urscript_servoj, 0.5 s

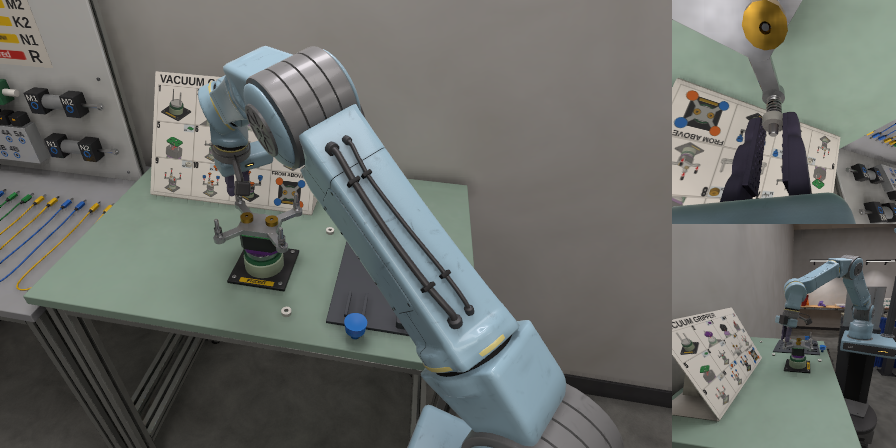R joints 16 49 -20 70 2 61 -25, 659 -294 157, 17 -9 -98, 48 88 0, 17. Torso joints 561. Base. Camera 149 261 651, 35 -70 -62, -89 -46 2
servoj([0.2774, 0.8582, -0.3410, 1.2302, 0.0389, 1.0642, -0.4446])
rq_move(196)
set_torso([0.561])
set_base([0.000, 0.000, 0.0000])

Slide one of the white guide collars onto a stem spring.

servoj([0.2779, 0.8615, -0.3399, 1.2307, 0.0408, 1.0602, -0.4435])
rq_move(146)
